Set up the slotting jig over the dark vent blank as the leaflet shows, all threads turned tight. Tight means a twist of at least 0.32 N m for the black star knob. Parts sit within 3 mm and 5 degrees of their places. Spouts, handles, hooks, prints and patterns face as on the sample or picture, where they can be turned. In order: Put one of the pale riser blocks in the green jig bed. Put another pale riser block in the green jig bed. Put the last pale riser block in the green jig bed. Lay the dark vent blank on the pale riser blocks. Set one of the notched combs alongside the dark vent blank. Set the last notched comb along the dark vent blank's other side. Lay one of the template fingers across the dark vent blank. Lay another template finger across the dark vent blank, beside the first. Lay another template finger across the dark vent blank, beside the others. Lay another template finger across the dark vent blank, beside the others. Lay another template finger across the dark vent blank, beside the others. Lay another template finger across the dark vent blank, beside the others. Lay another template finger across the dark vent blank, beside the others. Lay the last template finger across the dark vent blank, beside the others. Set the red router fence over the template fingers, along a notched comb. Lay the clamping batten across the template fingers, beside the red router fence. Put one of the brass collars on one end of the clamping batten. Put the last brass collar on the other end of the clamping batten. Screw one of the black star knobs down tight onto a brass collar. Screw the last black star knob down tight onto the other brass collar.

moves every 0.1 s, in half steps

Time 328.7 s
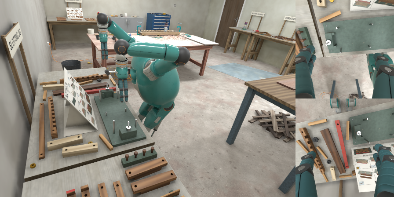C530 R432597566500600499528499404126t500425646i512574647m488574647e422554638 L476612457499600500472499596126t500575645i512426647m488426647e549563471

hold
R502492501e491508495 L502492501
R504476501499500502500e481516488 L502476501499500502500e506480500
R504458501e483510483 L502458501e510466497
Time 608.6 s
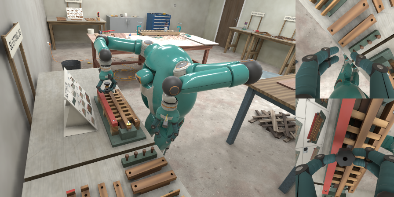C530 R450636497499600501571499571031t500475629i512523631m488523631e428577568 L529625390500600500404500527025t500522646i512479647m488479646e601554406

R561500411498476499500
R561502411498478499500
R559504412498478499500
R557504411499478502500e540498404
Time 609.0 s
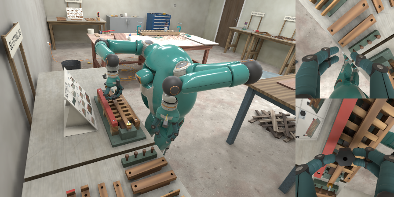C530 R463636478500600501557499582031t500475629i512523631m488523631e433579545 L529625390500600500404500527025t500522646i512479647m488479646e601554406

R558506409499480502500e547496405
R558508409498482499500e553502410
R557512411498484499500
R555508410497484501500
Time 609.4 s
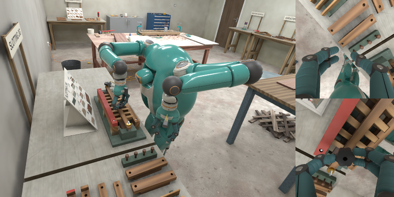C530 R475638458499600501545500589031t500475629i512523631m488523631e445579525 L529625390500600500404500527025t500522646i512479647m488479646e601554406

R551512415498486499500
R544512425500488500500
R536512441500492500500
R527510457497494501500
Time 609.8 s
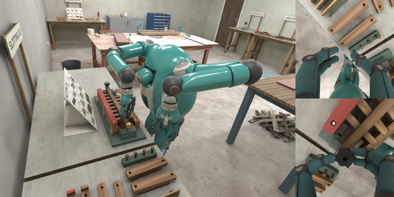C530 R485641442499600502536499593031t500475629i512523631m488523631e459581511 L529625390500600500404500527025t500522646i512479647m488479646e601554406

R515506474
R505504487
R502502494
hold
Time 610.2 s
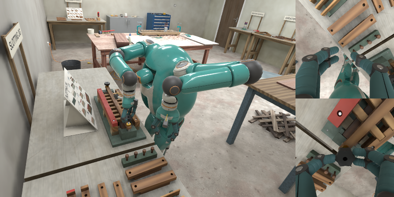C530 R487642438499600501535500594031t500475629i512523631m488523631e463582508 L529625390500600500404500527025t500522646i512479647m488479646e601554406

hold
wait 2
R499502502
R501504503501498498500
R502506501
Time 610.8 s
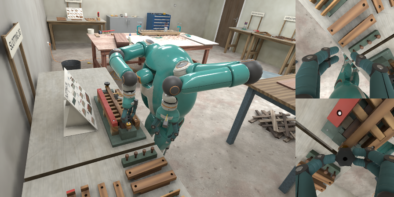C530 R487642438499600500535500594031t500475629i512523631m488523631e463582508 L529625390500600500404500527025t500522646i512479647m488479646e601554406

R502508501
R500512500
R500514500
R500514500
